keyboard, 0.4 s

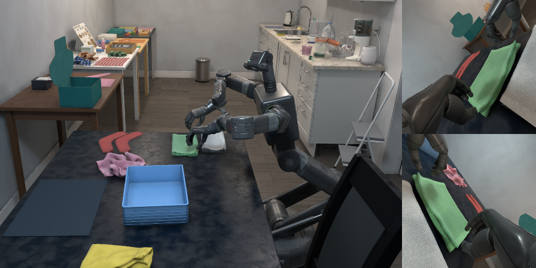R -28 811 2121, -36 93 -1, -81 -31 -49, 23, tips 15 28 124, 21 66 125, 4 66 125, -12 66 121, -28 68 109. L -14 812 1885, -36 93 0, 83 32 -47, 23, tips 15 -28 124, 21 -66 125, 4 -66 125, -12 -66 122, -28 -68 109. Base. Camera 1632, 1 37 93, 100 -2 0

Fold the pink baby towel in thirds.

R> a53 r26 s18 i1 q6 l4 z4 L> a33 r30 s20 i2 q6 l4 z4
